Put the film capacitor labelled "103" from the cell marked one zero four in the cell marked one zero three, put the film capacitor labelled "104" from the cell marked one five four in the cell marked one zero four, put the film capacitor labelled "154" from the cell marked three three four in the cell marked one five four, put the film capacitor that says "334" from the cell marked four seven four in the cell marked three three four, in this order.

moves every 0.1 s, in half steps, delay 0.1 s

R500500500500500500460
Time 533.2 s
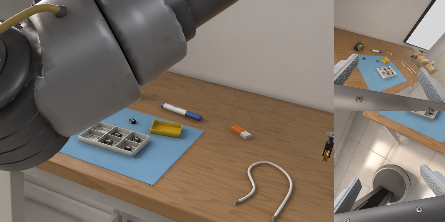C524 R467556419471590532594520529110e544488371 L378560495593507535536469412110e292598432

R503506513500504500460
R508516533499510498460
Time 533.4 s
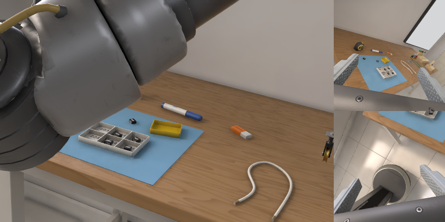C524 R467556420471590532594520529110e544488371 L378560495593507535536469412110e292598432

R514530561499520496460
R516542584499526494460
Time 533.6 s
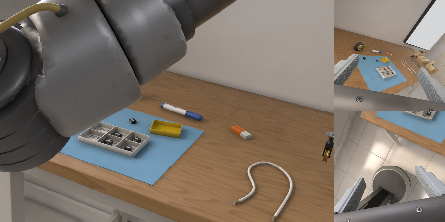C524 R468558423473590533595519525086e543488373 L378560495593507535536469412110e292598432

R521552600499532494460
R523556607498534493460e460520581
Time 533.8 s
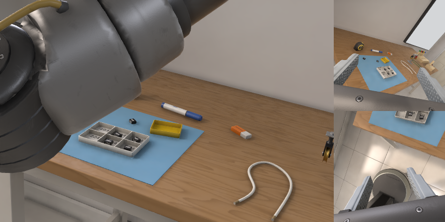C524 R470562432478591535597518516057e541490379 L378560495593507535536469412110e292598432

R525560609498536491471e455522582
R525560609500534492500e452526579
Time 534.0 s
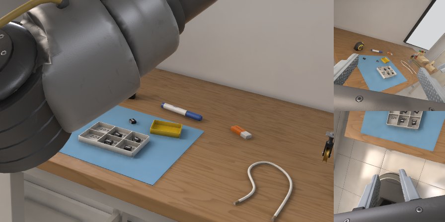C524 R472568442484592536599516504028e537492387 L378560495593507535536469412110e292598432

R523562609500534492500
R523564607500534492500
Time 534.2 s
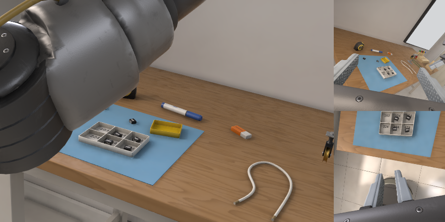C524 R474574453490593537599513493021e533495395 L378560495593507535536469412110e292598432

R522566604500534492500
R522568602500534492500
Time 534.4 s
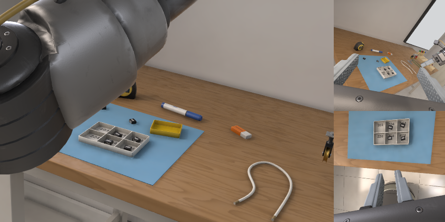C524 R476580463497593536598510482021e528498402 L378560495593507535536469412110e292598432

R522570602500534492500
R521572600502532492500
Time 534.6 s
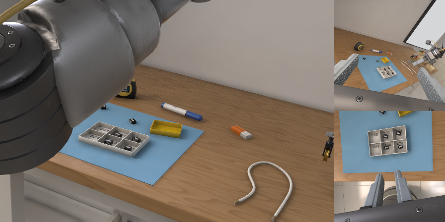C524 R479587473503593536595508471021e522503409 L378560495593507535536469412110e292598432

R521576598501532494500
R520580595501530494500e422562559
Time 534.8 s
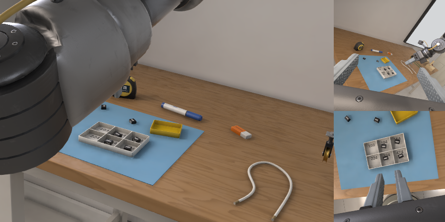C524 R481594483509593535592505461021e516509416 L378560495593507535536469412110e292598432

R519586591499530494500
R518588585500526492500
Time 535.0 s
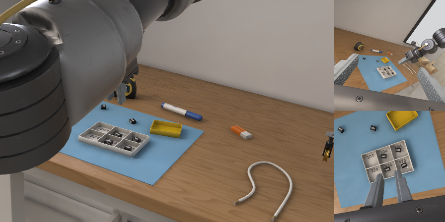C524 R483602492515593533588504452021e509515422 L378560495593507535536469412110e292598432

R513588571501524494500
R511582556501518494500
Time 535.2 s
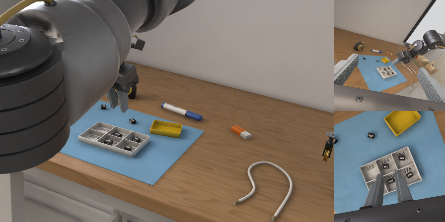C524 R484611500520593531583501444021e500522427 L378560495593507535536469412110e292598432

R507570537503512497500
R505552522502506499500
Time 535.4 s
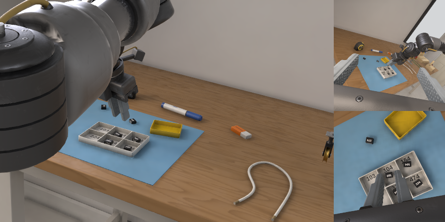C524 R485619505523593530580500439021e492531430 L378560495593507535536469412110e292598432

R504530509
R501514504
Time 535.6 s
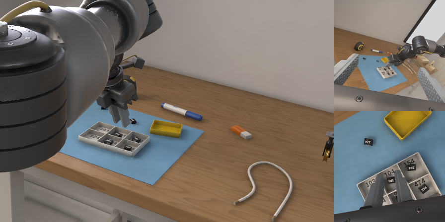C524 R486623506523593530579500438021e488536431 L378560495593507535536469412110e292598432

R500502502
hold
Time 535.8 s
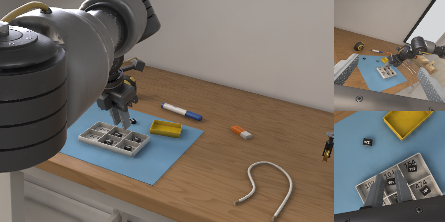C524 R486624507523592530579500438021e487538432 L378560495593507535536469412110e292598432

hold
hold
R500504498
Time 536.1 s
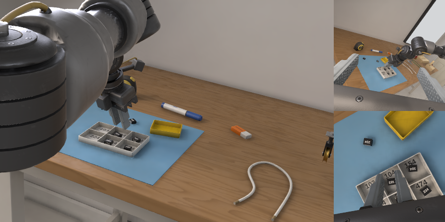C524 R486624507523592530579500438021e487538432 L378560495593507535535469412110e292598432

R499506498
R499510496
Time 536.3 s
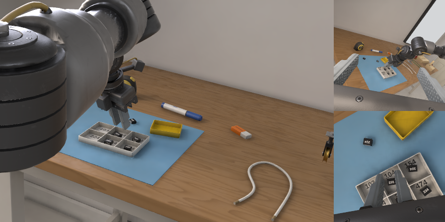C524 R486625507523592530579500438021e487538432 L378560495593507535536469412110e292598432

R499508496
R499508496
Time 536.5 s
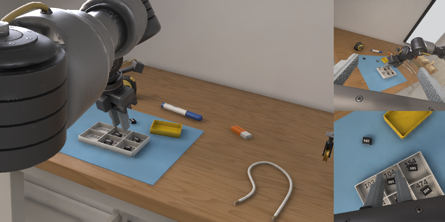C524 R486625506523592530579500438021e487538432 L378560495593507535536469412110e292598432

R499508498
R499510498
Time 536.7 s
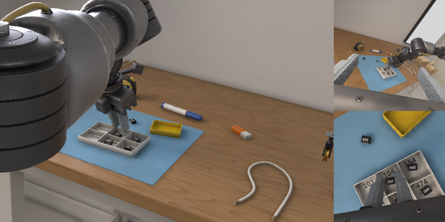C524 R485626506523592530579500438021e487539431 L378560495593507535536469412110e292598432

R500510498
R500510500
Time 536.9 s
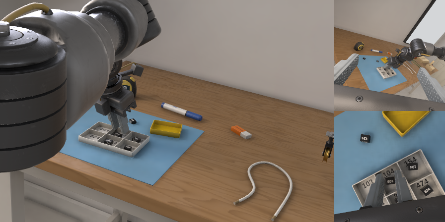C524 R485627506523592530579500438021e487539431 L378560495593507535536469412110e292598432

R500510500
R500510500
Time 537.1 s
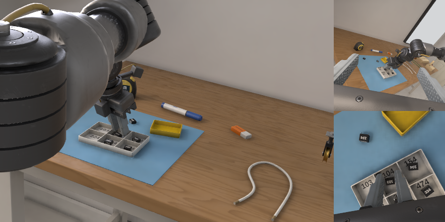C524 R485628506523592530579500438021e487540431 L378560495593507535536469412110e292598432

R500510500
hold
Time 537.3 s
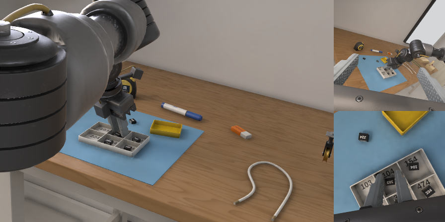C524 R485629506523592530579500438021e487541432 L378560495593507535536469412110e292598432

hold
R500500500500502500493
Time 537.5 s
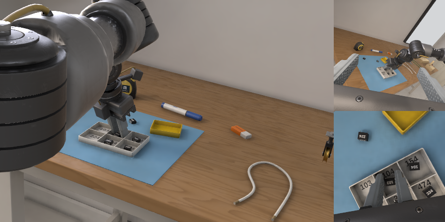C524 R485630506523592530579500438021e486541432 L378560495593507535536469412110e292598432

hold
R500500498500500500500
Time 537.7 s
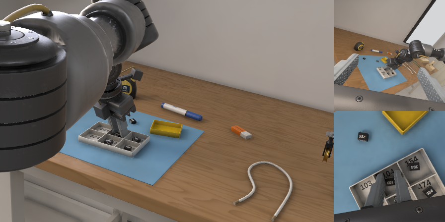C524 R485630506524592530578500438018e486541432 L378560495593507535536469412110e292598432

hold
hold
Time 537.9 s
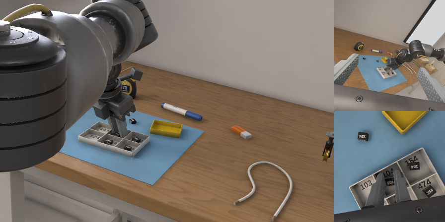C524 R485630506524592530578500438017e486541432 L378560495593507535535469412110e292598432

hold
R500480500
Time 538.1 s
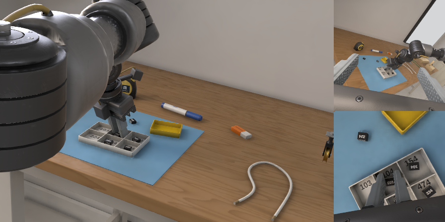C524 R485630506524592530578500438017e487541432 L378560495593507535536469412110e292598432

R500462500500498500500
R493452502500490500500
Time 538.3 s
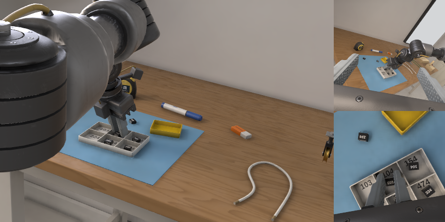C524 R485628506524592530578500438017e487541431 L378560495593507535536469412110e292598432

R484462504500480500500
R464482514500474500500
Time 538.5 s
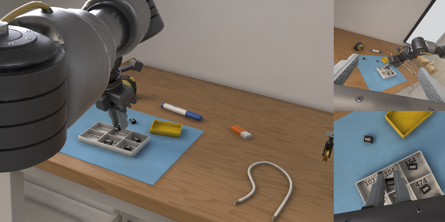C524 R484623506522592531581500441017e488537431 L378560495593507535535469412110e292598432

R447500522500472500500
R443518521500472500500
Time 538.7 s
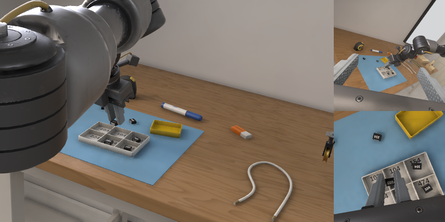C524 R481622507519592533586500449017e488535431 L378560495593507535536469412110e292598432

R457522516500474500500
R480516507500484500500
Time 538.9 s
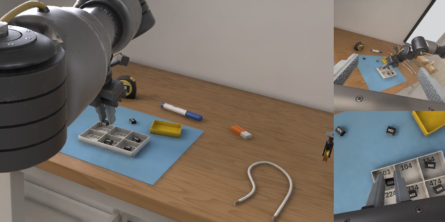C524 R475624510516592534590500457017e484536432 L378560495593507535536469412110e292598432

R495506503
R500502500
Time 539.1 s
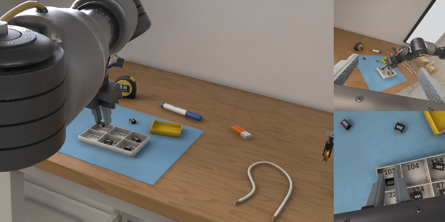C524 R474625510515592535592500461017e483538432 L378560495593507535536469412110e292598432

hold
hold
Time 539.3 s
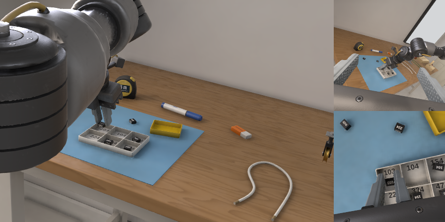C524 R474625510515592535592500461017e483538432 L378560495593507535536469412110e292598432

hold
R500508498
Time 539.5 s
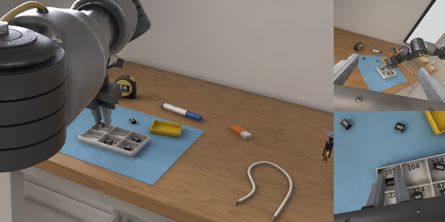C524 R473625510515592535592500461017e483538432 L378560495593507535535469412110e292598432

R502518499
R502522499
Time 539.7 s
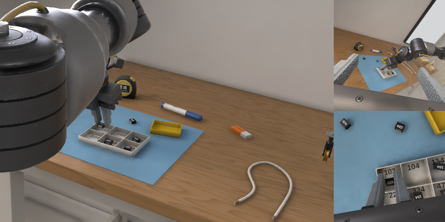C524 R473626510515592535592500461017e483538432 L378560495593507535536469412110e292598432

R500518500
R500512500
